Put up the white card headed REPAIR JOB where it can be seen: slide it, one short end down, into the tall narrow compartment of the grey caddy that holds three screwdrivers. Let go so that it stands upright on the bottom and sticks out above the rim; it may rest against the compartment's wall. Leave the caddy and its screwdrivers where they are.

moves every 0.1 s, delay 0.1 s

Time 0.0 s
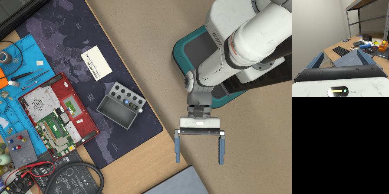C586 R537671213500508400401516501110e559579294

hold
R497499502501500500500
R493497506503499500500
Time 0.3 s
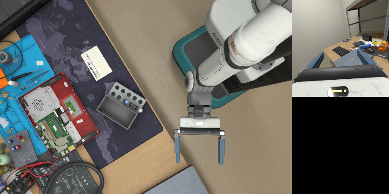C586 R537671213500508400401516501110e559578294

R484494513507499500500
R475492521510499501500
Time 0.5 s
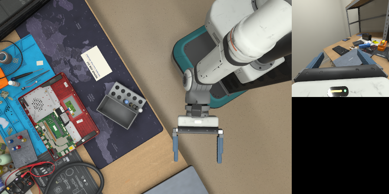C586 R533670216501513401401516501110e559576298

R469490526513499502500
R465490529516500504500
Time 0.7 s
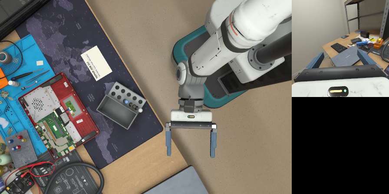C586 R527668222502522402401515502110e559572305

R464492529517501506500
R465494528517502507500
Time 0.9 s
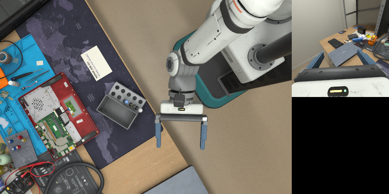C586 R519666228500534406401510504110e561567312

R466496526517503507500
R468498526517504507500
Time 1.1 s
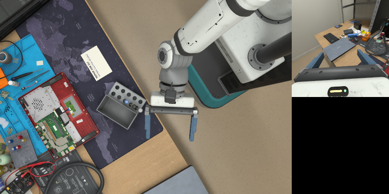C586 R511665234496546411400504507110e563565317

R469499525516505508500
R469501525516505508500
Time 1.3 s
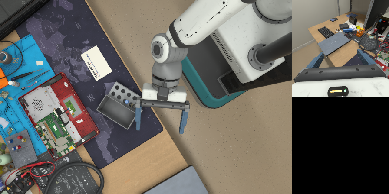C586 R504665240490556418401497511110e565563320

R469503525516506508500
R469505525515506508500
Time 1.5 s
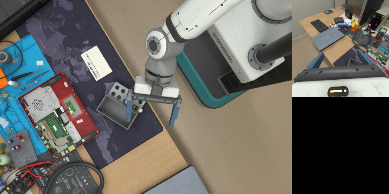C586 R497666246483564425401490514110e566562321

R469507525515506508500
R469509525515507509500
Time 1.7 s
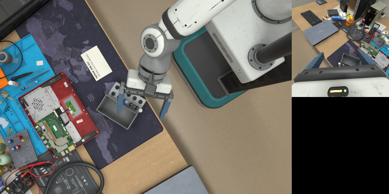C586 R491667251476571434403482517110e566562322

R469511525515507509500
R469513526514507509500
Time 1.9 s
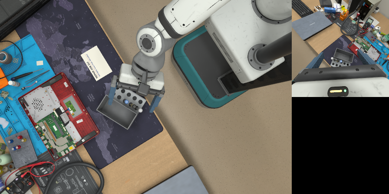C586 R484669257468576444405474519110e565562322

R468516527514507510500
R467518528514507510500
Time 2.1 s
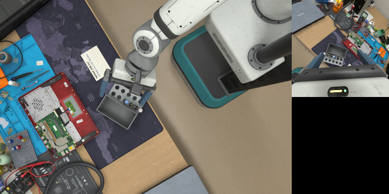C586 R475673265457579456410463521110e563563322

R466520528514507510500
R465524529513507511500
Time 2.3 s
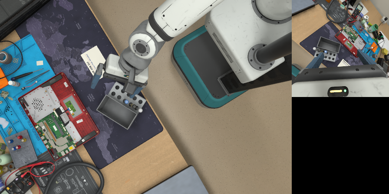C586 R469676269451580464413456521110e559566321

R465527530512507511500
R465530530511506511500
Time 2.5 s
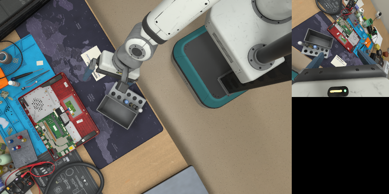C586 R461682276443578474418447521110e554569319

R465531529510505512500
R465532528508504512500
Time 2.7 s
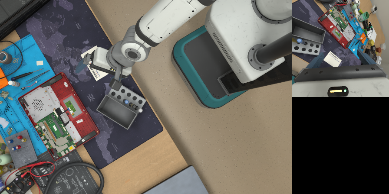C586 R453688282436574482424439520110e548574318

R466533527507503512500
R467534527505502512500
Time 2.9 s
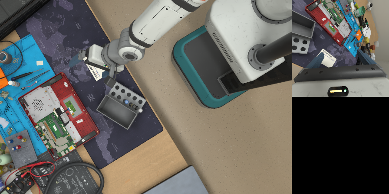C586 R446695288429569487430431518110e541581317

R470532524503501511500
R473529522502500510500
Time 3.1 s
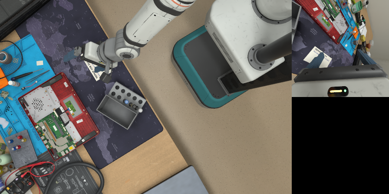C586 R439702294423563489436425516110e534588318

R479523517501500508500
R486517512500500505500
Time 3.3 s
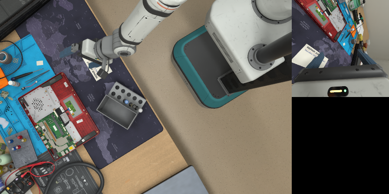C586 R434707297419558489441421516110e529594319

R493509507500500503500
R498504503
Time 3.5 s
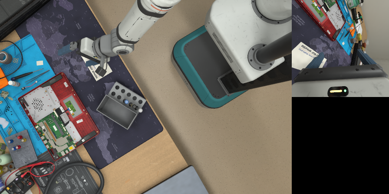C586 R432709299418556489443419516110e527596320

R500501500
hold
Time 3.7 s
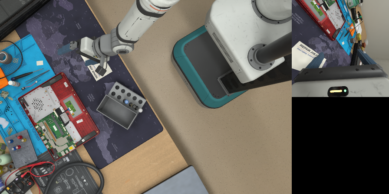C586 R432710299418556489443419516110e527597320

hold
R500503500
R500507499
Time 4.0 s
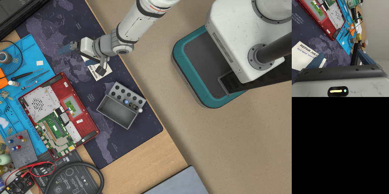C586 R432710299418556489443419516110e527597320

R499514498
R498522497
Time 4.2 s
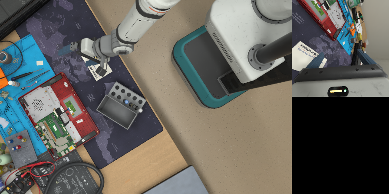C586 R432713299418556489443419516110e525599319

R498522497
R499517498
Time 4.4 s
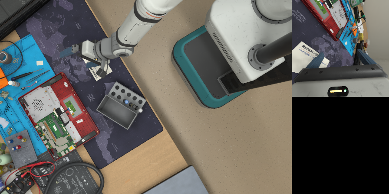C586 R431718298418556489443419516110e523603318

R500512499
R500508500
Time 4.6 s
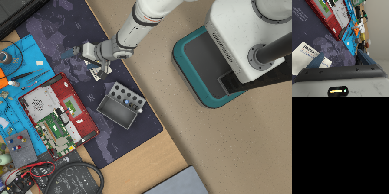C586 R431721298418556489443419516109e522606318

R501505501
R504505503
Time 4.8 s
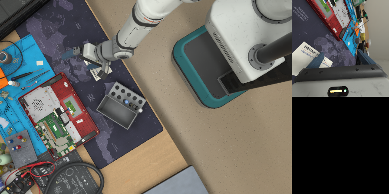C586 R431721298418556489443419516109e522606318

R508505505
R514505509
